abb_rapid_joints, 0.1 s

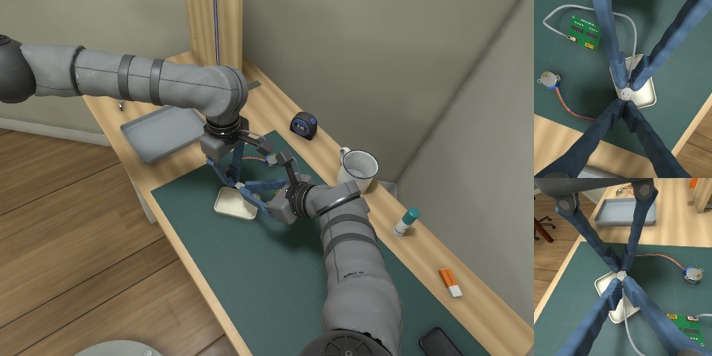R joints 84 27 -119 61 -29 58 -117, 628 -57 849, -3 80 -61, 100 5 2, 2. L joints 76 8 -85 60 108 -98 -6, 627 -3 846, 1 -8 -100, -100 -3 -1, 0. Camera 304 -325 1496, 48 33 -81, 64 -76 7
T_ROB_R: MoveAbsJ [83.8,27.1,-119.3,61.1,-28.6,57.6,-117.5], vmax, fine, tool0;
T_ROB_R: g_MoveTo 2.1;
T_ROB_L: MoveAbsJ [75.6,7.6,-84.7,60.0,108.0,-98.3,-6.1], vmax, fine, tool0;
T_ROB_L: g_MoveTo 0.0;

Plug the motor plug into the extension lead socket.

T_ROB_R: MoveAbsJ [83.8,27.0,-119.3,61.1,-28.6,57.6,-117.4], vmax, fine, tool0;
T_ROB_R: g_MoveTo 0.0;
T_ROB_L: MoveAbsJ [75.7,6.8,-84.6,59.3,108.0,-98.3,-6.0], vmax, fine, tool0;
